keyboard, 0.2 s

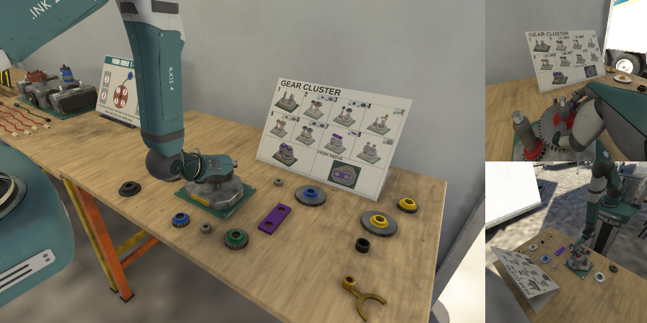R -81 433 641, -13 73 67, 98 0 20, 15, tips 17 26 108, 18 67 108, 6 45 62. Base. Camera 529, -1 53 85, 100 2 0

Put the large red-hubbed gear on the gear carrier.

> f27 x14
